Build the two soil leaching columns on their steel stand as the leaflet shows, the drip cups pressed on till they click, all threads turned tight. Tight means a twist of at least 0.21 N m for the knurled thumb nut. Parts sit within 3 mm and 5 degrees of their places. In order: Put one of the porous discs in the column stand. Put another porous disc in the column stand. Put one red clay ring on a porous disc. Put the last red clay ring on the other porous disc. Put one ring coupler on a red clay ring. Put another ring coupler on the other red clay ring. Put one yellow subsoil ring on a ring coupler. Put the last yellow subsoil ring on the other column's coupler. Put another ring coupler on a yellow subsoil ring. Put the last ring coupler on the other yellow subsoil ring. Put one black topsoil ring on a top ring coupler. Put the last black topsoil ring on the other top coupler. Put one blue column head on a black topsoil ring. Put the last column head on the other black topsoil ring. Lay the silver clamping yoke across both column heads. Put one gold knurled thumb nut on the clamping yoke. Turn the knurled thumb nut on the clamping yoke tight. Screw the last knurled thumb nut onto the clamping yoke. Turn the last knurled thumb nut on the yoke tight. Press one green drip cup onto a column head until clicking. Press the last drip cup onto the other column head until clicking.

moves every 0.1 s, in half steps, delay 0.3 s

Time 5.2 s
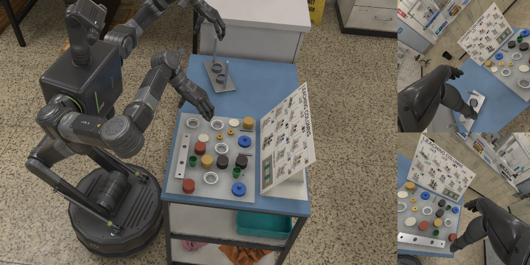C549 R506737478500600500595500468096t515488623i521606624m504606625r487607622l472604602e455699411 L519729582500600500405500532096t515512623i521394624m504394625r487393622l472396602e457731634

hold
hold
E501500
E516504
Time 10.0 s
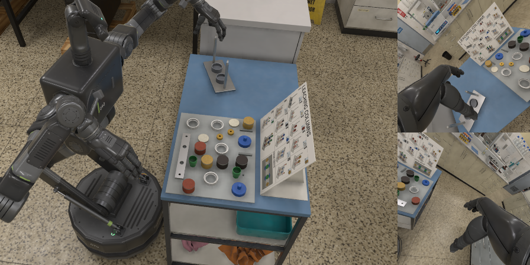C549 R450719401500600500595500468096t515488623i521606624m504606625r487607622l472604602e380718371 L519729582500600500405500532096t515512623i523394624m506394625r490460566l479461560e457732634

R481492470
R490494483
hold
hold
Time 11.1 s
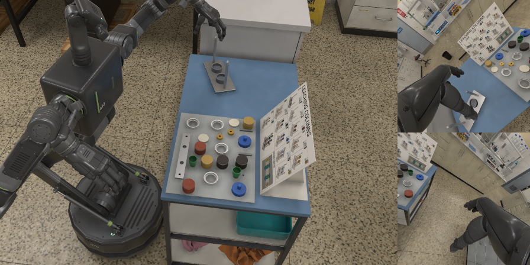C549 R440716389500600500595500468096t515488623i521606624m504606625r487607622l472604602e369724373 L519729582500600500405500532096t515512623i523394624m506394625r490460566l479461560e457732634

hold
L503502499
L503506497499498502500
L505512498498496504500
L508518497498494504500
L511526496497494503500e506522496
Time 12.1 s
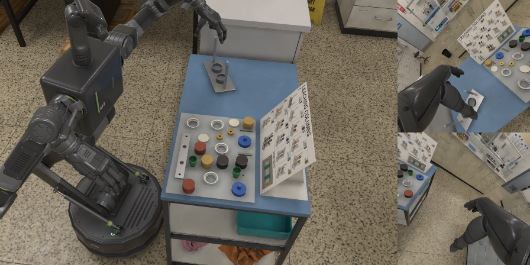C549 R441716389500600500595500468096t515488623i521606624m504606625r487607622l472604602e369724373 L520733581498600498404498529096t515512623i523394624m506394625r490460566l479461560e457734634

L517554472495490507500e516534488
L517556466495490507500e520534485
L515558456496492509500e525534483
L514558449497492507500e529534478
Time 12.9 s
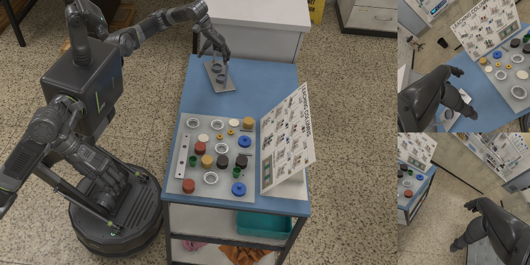C549 R441716389500600500595500468096t515488623i521606624m504606625r487607622l472604602e369724373 L525754570488599491402489516096t515512623i523394624m506394625r490460566l479461560e464746629

L499548417e540522463
L496542415500502500500e543514462
L491538415501504498500e544508460
L490532417502504496500e544502460
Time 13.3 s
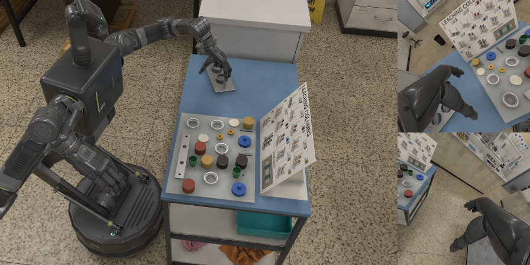C549 R441716388500600500595500468096t515488623i521606624m504606625r487607622l472604602e369723373 L526765555485598490402486514096t515512623i523394624m506394625r490460566l479461560e472751622

L486528422502506495500e541498461
L485526426503506493500e539496460
L482522431504508491500e538490462
L482520437504508491500e536486463
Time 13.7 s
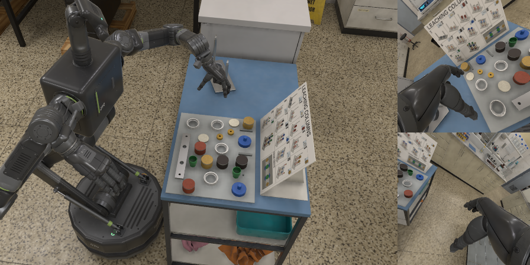C549 R441716388500600500595500468096t515488623i521606624m504606625r487607622l472604602e369724373 L525773538486599491402487516096t515512623i523394624m506394625r490460566l479461560e481753614

L482516446504508491500e532484466
L481514453503506493500e528484466
L483512460503506493500e524486469
L486510468503506493500e521484472
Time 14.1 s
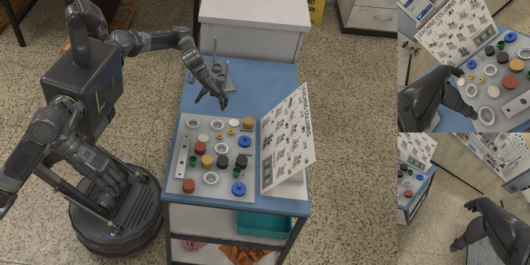C549 R441716388500600500595500468096t515488623i521606624m504606625r487607622l472604602e369724373 L522778524491599495403492521096t515512623i523394624m506394625r490460566l479461560e489752606

L488510473503506493500e519484478
L489508480502504495500e514486482
L493506486502504495500e510490487
L495502491e507492488
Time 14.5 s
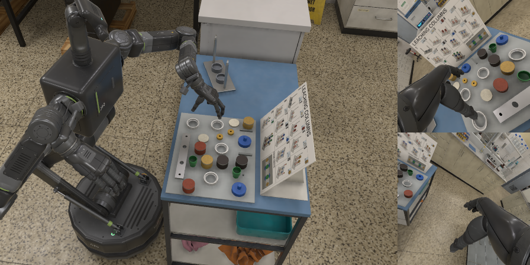C549 R441716388500600500595500468096t515488623i521606624m504606625r487607622l472604602e369723373 L519781515496600498403497525096t515512623i523394624m506394625r490460566l479461560e494749600

L498500495e505494493
hold
L499500502500500500500
hold
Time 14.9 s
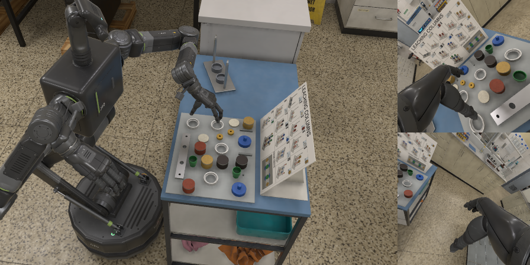C549 R441716388500600500595500468096t515488623i521606624m504606625r487607622l472604602e369723373 L517783512500600500404500527096t515512623i523394624m506394625r490460566l479461560e496746597

hold
hold
hold
hold
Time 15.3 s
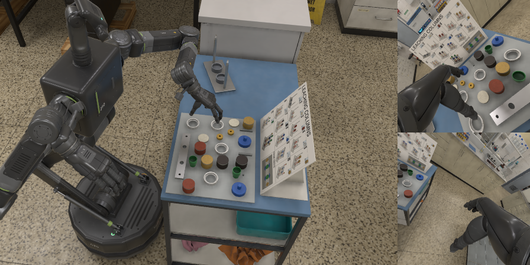C549 R441716388500600500595500468096t515488623i521606624m504606625r487607622l472604602e369724373 L517783511500600500404500528096t515512623i523394624m506394625r490460566l479461560e497746597

L503498503
hold
L501498503
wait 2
L500502500i500502501
L500514500t500494501i500509501m500506500
L500530500503500499500t500489501i500514501m500512500
L500548500505500498500t500489501i501512500m500512500
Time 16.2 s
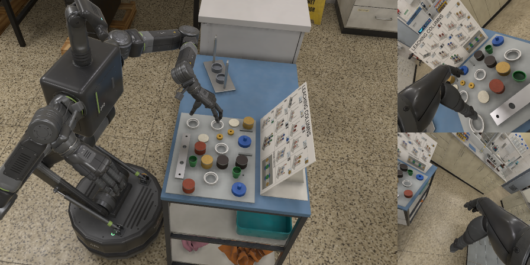C549 R441716388500600500595500468096t515488623i521606624m504606625r487607622l472604602e369724373 L517782512500600500404500527096t515512623i523394624m506394625r490460566l479461560e496746597

L500558500508500497500t500488500i501510500m500512500
L499564502507500499500t500489500i500504500m500511500
L502560501507500499500t500495500i500505500m500505500
L502546501i500499500
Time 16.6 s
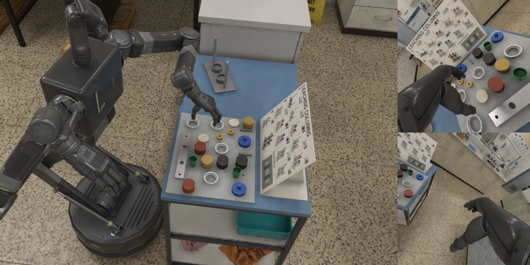C549 R441716388500600500595500468096t515488623i521606624m504606625r487607622l472604602e369724373 L517789511501600503404500528078t515501624i524409625m506406625r490460566l479461560e496749597

L500532500t500492500i500504500m500503500r500500499l500500499
L501516503t500498500i500502500m500502500r499500500l501500500
Lt500494500i500503500m500504500r500500499
L501500503t500501500m500501500r500500501
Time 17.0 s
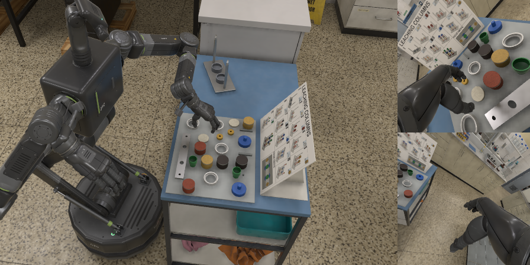C549 R441716388500600500595500468096t515488623i521606624m504606625r487607622l472604602e369724373 L517800512501600507404500528066t515494624i524413626m506413625r490460566l479461560e495754595

Lt500501500
Lm500499500
L499506502
L499518502i500499500
L499534502e496508498
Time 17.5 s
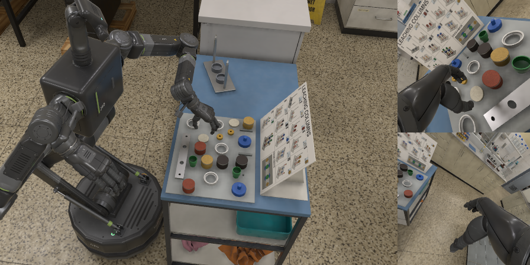C549 R441716388500600500595500468096t515488623i521606624m504606625r487607622l472604602e369724373 L517802512502600507404500528059t515490624i524416626m506416625r490460566l479461560e495755595

L499546502
L499550502
L499548502
L502538501t500499500
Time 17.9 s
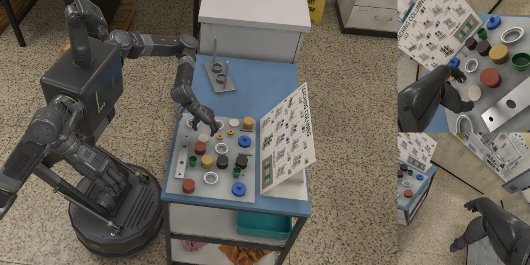C549 R441716388500600500595500468096t515488623i521606624m504606625r487607622l472604602e369723373 L517807512502600507404500528060t515490624i524416626m506416625r490460566l479461560e494756595

L502528501t500494500i500502500m500503500r500500499l500500499
L499516502t500498500m500502500l499500500
L499506502t500497500
Lt500492499i500505499m500504499r500500498l500500499
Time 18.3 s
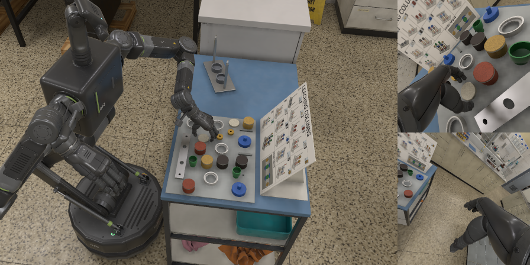C549 R441716388500600500595500468096t515488623i521606624m504606625r487607622l472604602e369723373 L517816512501600507404500527059t515490624i524415626m506416625r490460566l479461560e493760595

Lt500501500i500503500m500501500r500500501l501500500
Lt500497500i500505500m500505500r500500501
Lt500497500i500505500m500504500
Lt500496500m500505500
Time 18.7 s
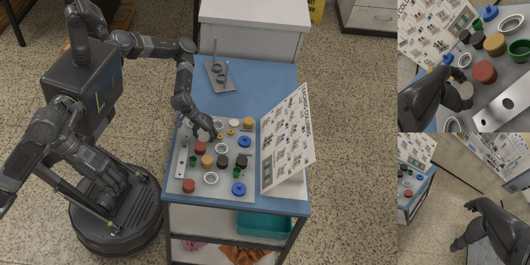C549 R441716388500600500595500468096t515488623i521606624m504606625r487607622l472604602e369723373 L517817512502600506404500527050t515483624i524418625m506419625r490460565l478461559e492761595

Lt500501500i500505500m501500500
Li500505500
hold
Li500505500
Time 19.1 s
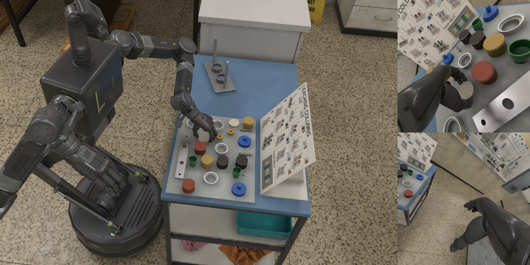C549 R441716388500600500595500468096t515488623i521606624m504606625r487607622l472604602e369723373 L517817512502600506404500527046t515483624i524421625m506422625r490460566l479461559e492761595

Lt500499500i499500500
Lt500493500i500502500m499503500r500500499
Lt501488499i499505500m499506499r500500497l500500497
L501502503502500501500t501485498i499508499m499507499
Lt501487498m500507498r500500497
Lt501486497i499510498m500508498r500500497l501499498
Ll501499498
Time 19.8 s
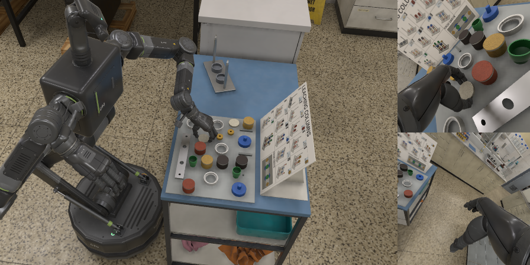C549 R441716388500600500595500468096t515488623i521606624m504606625r487607622l472604602e369723373 L517817512502600506404500528045t515483625i524423625m506423625r490460565l479461559e492761595

Lr500500497l501499498
Lr500500497l500500498
hold
L498500504r500499497l500500498
L499486506
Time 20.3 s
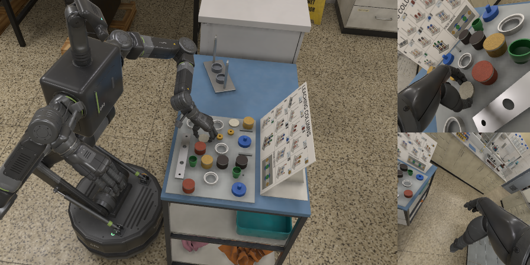C549 R441716388500600500595500468096t515488623i521606624m504606625r487607622l472604602e369723373 L517817512502600507404500528043t515482624i524424625m506424625r490460560l479460554e492761595

L501472512
L504462535t500485497i499508499r499499499l500499499
L506466562500498500500e481460559
L510470592500496500500
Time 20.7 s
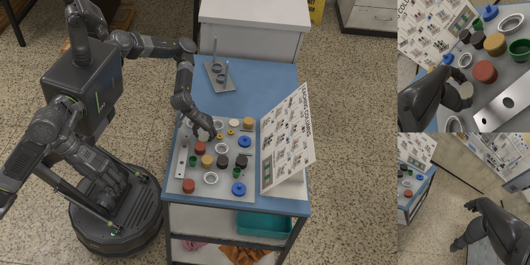C549 R441716388500600500595500468096t515488623i521606624m504606625r487607622l472604602e369723373 L517815512502600507404500527043t515482624i524424625m506424625r490459557l479460552e492761595

L511476605500494500500t501485498r500498499l500499499
L511480614500494500500
L510482616499492502500
L510484616500492500500
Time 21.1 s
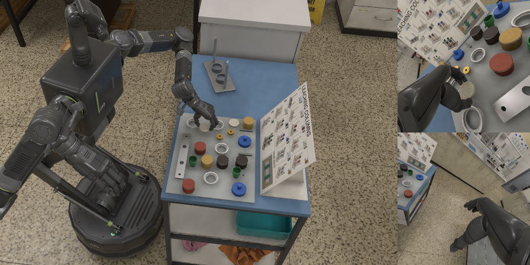C549 R441716388500600500595500468096t515488623i521606624m504606625r487607622l472604602e369723373 L518809525502600507403500526043t514482624i523424625m506424625r490458556l478459551e489754605

L512486617500490500500
L510488616500490500500
L510488616500490500500
L510490616500490500500
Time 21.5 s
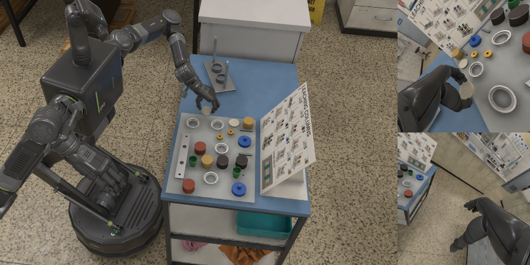C549 R441716388500600500595500468096t515488623i521606624m504606625r487607622l472604602e369723373 L520806549502600507402500521043t514482624i523424625m506424625r490457556l478458551e474743623

L512492617500490500500
L513494615500490500500
L515494616500490500500e436460518
L517496615500490500500
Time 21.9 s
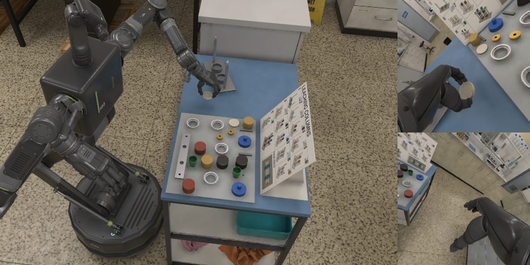C549 R441716389500600500595500468096t515488623i521606624m504606625r487607622l472604602e369723373 L522804572501600507401500514043t514482624i523424625m506424625r490457556l478458551e458731634

L520496614500490500500
L521500612500492500500
L526500614501494498500
L529502609503494499500
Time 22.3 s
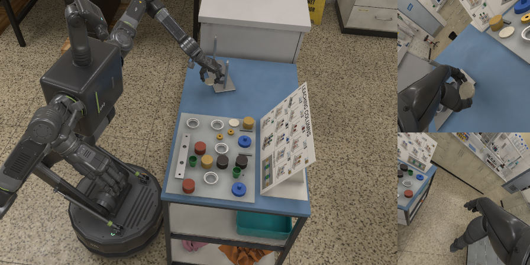C549 R441716389500600500595500468096t515488623i521606624m504606625r487607622l472604602e369724373 L525803595501600507400501507043t514482624i523424625m506424625r490457556l478458551e445722637

L533504604502494501500
L531506588
L528510571
L520514550
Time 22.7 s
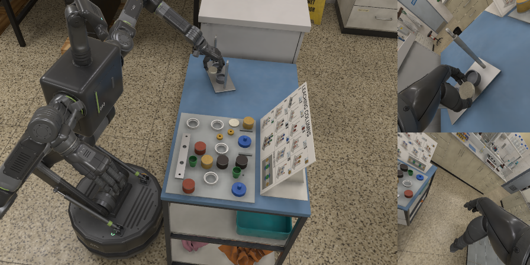C549 R441716389500600500595500468096t515488623i521606624m504606625r487607622l472604602e369724373 L530803618501600507400501502043t514482624i523424625m506424625r490457556l478458551e440717638

L515516531
L507510514
hold
hold
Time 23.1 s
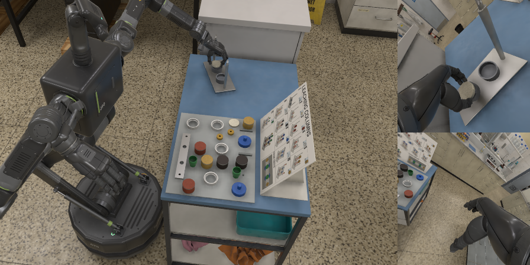C549 R441716389500600500595500468096t515488623i521606624m504606625r487607622l472604602e369724373 L534806631500600507400500501043t514482624i523424625m506424625r490457556l478458551e443718637

hold
hold
hold
L502498496
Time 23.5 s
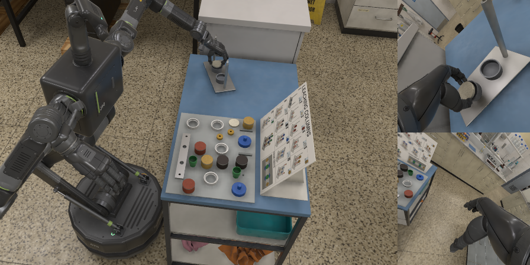C549 R441716389500600500595500468096t515488623i521606624m504606625r487607622l472604602e369724373 L535807633501600507400501501043t514482624i523424625m506424625r490457556l478458551e444719637

L502498495
hold
hold
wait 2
L503500499
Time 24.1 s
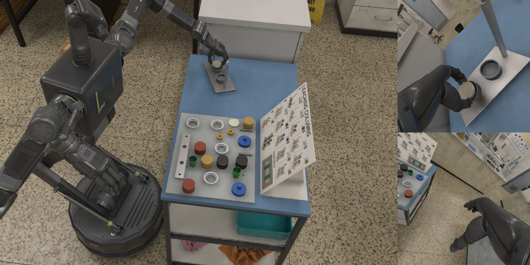C549 R441716389500600500595500468096t515488623i521606624m504606625r487607622l472604602e369724373 L535807632501600507400501501043t514482624i523424625m506424625r490457556l478458551e444719637

L504502500
L504506500
L503508499
L501510498
L501508498
L501506498
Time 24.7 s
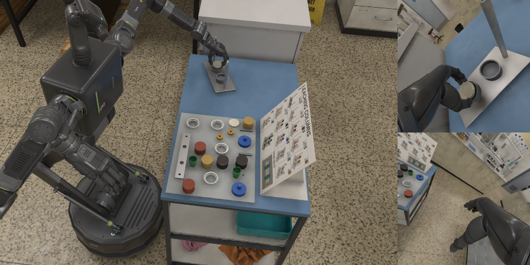C549 R441716389500600500595500468096t515488623i521606624m504606625r487607622l472604602e369724373 L536808632501600507400501502043t514482624i523424625m506424625r490457556l478458551e445719637

L503504499
hold
hold
L501498498
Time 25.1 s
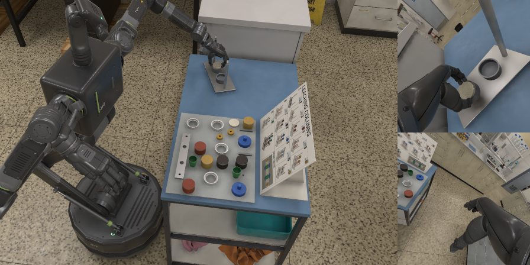C549 R441716389500600500595500468096t515488623i521606624m504606625r487607622l472604602e369724373 L536809632501600507400501501043t514482624i523425625m506424625r490457556l478458551e446720637

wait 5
L502500501t501492499i500504500m500503500
Lt500501500i500501500m500501500
Li500499500m500499500
L501500498t500501500i500498500m500498500
Lt500501500i500497500m500497500
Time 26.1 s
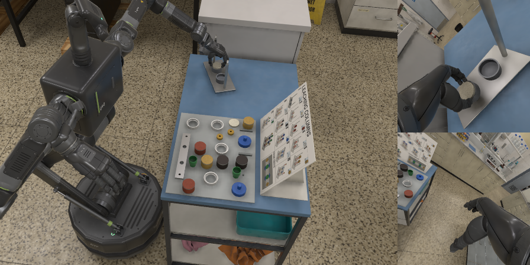C549 R441716389500600500595500468096t515488623i521606624m504606625r487607622l472604602e369724373 L536809632501600507400501501043t514483624i524424625m506424625r490457556l478458551e446720637

Lt500502500i500497500m500497500
Lm500496500
Lt500502500r500501501l500500501
L500492496t500504500i500497500m500497500r500502504l500502504
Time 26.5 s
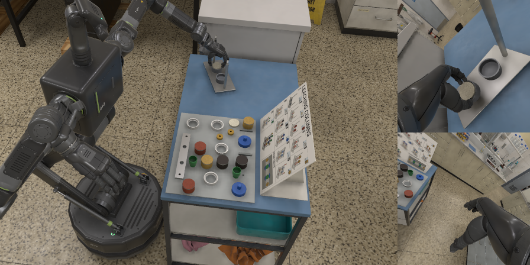C549 R441716389500600500595500468096t515488623i521606624m504606625r487607622l472604602e369724373 L536809632501600507400501501047t514485625i524422625m506423625r490457556l478458551e446720637

L496478489t501503500i500497500l500501503
L489464475498498499500t501503500i500496500m500497500r500501506l500501504
L478458455498494499500
L470458434498490499500r500500502l501502504
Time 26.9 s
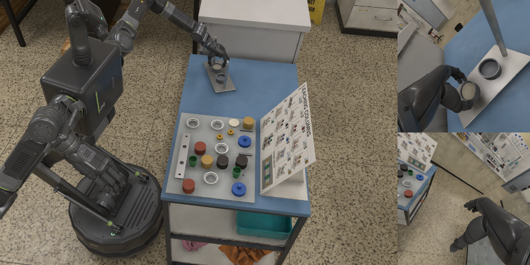C549 R441716389500600500595500468096t515488623i521606624m504606625r487607622l472604602e369724373 L536809632501600507400500501053t514488625i524420625m506419625r490458557l478458552e445720637

L464460417500484500500r500500502
L466462402497478501500r500500502l501501503
L470466395497474501500r500500502
L479474393497472501500r500500502
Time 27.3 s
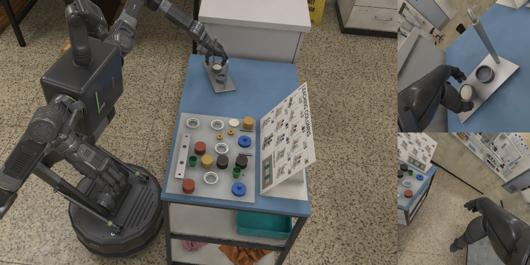C549 R441716389500600500595500468096t515488623i521606624m504606625r487607622l472604602e369724373 L531802624501600506400501498059t515490625i524416625m506416625r490459563l478460556e440716637

L490480389498470499500
L502486385496468498500r500501501
L510492387496468500500
L520498389497468501500
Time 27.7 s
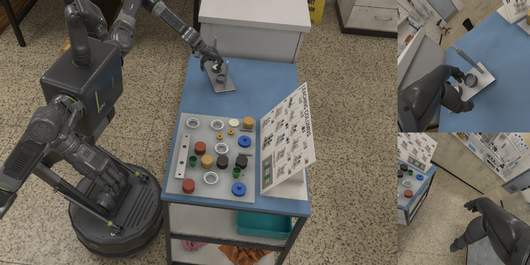C549 R441716389500600500595500468096t515488623i521606624m504606625r487607622l472604602e369724373 L525795604500600505402501481059t515491625i524416625m506416625r490459565l479461559e440717638

L527502389497468501500
L534506393497468501500e623580425
L540508393497468501500e618570410
L549512397500472500500
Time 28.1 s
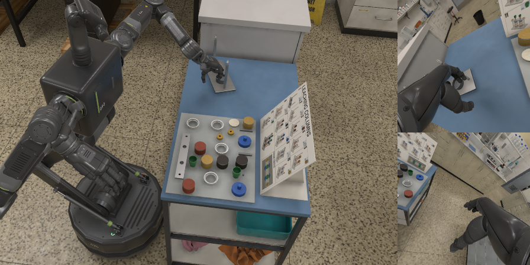C549 R441716389500600500595500468096t515488623i521606624m504606625r487607622l472604602e369724373 L527793581500600503408501460059t515491625i524416625m506416625r490460566l479461559e458730633

L558516403500474500500
L563520412498478499500
L567522418498482499500
L562524429498488499500
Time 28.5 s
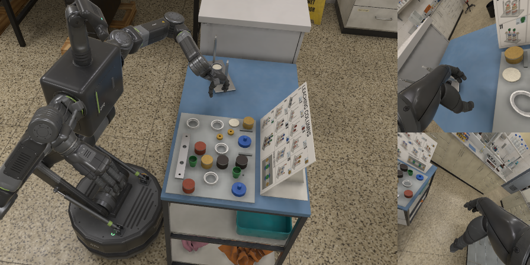C549 R441716388500600500595500468096t515488623i521606624m504606625r487607622l472604602e369723373 L535795560500600501419500441059t515491625i524416625m506416625r490460566l479461559e481745617

L554526441e537514427
L540528459
L526528474
L512522488
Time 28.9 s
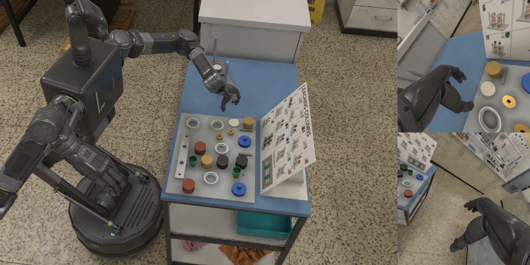C549 R441716388500600500595500468096t515488623i521606624m504606625r487607622l472604602e369723373 L547799543500600500428500431059t515491625i524416625m506416625r490460566l479461559e495753597

hold
hold
hold
hold
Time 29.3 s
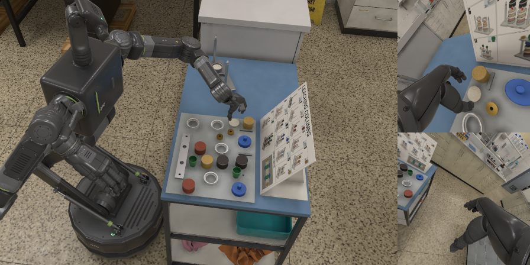C549 R441716388500600500595500468096t515488623i521606624m504606625r487607622l472604602e369723373 L554805536500600500428500430059t515491625i524416625m506416625r490460566l479461559e498755589

hold
L498498504
L498498505
hold
hold
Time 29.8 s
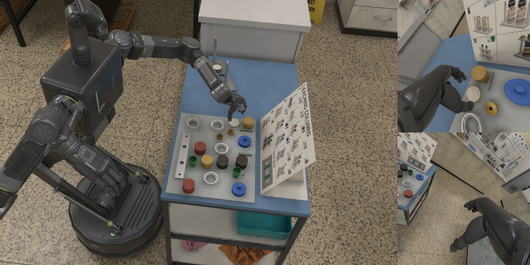C549 R441716388500600500595500468096t515488623i521606624m504606625r487607622l472604602e369723373 L553805536500600500428500431059t515491625i524416625m506416625r490460566l479461559e498755589

hold
L500516500
L500532500
L497546501
L499548502t500498500i500503500m500503500
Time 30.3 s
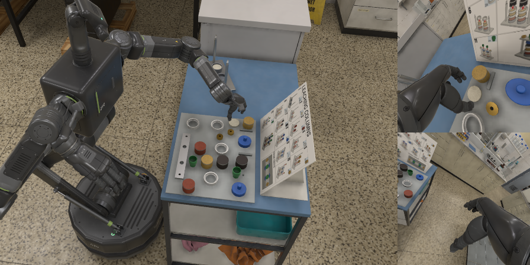C549 R441716388500600500595500468096t515488623i521606624m504606625r487607622l472604602e369723373 L553805537500600500428500431059t515491625i524416625m506416625r490460566l479461559e498755589

L499542502t500497500i500502500m500501500
L499530502t500492500i500504500m500504500r500499498l500500498
L500514500t500499500i500501500m500501500r500499500l500500501
Lt500495500i500503500m500504500r500500499l500500499
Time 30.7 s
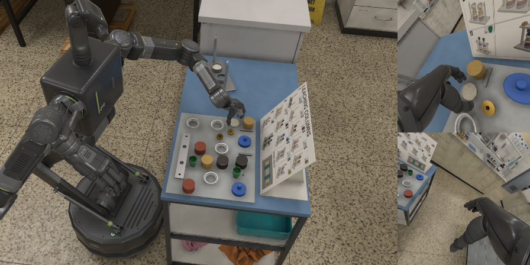C549 R441716388500600500595500468096t515488623i521606624m504606625r487607622l472604602e369723373 L553814537500600500428500431057t515490625i524418625m506417625r490460566l479461559e497759588

Lt500502500i500499500m500499500r500500501l500500501
L499500502t500499500i500503500m500502500
Lt500496500i500505500m500504500r500500501
hold
Lt500495500i500505500m500504500
